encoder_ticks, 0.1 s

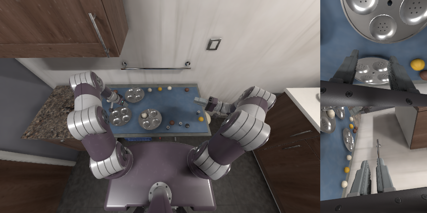R joints 42 33 52 73 -109 -93 110, 432 -238 1152, 39 92 -7, 2 7 100, 16. L joints 21 39 35 80 45 19 -87, 510 307 990, 28 -14 -95, 41 91 -1, 56. Torso joints 870. Base. Head 0 57. Camera 13 0 1732, 54 0 -84, 0 -100 0
2525,2418,2642,2881,807,989,3299,16,2290,2488,2444,2958,2556,2266,1060,56,870,0,0,2048,2049,2701

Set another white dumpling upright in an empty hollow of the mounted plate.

2525,2419,2642,2881,807,989,3299,16,2316,2580,2343,2952,2517,2174,1297,56,870,0,0,2048,2051,2701
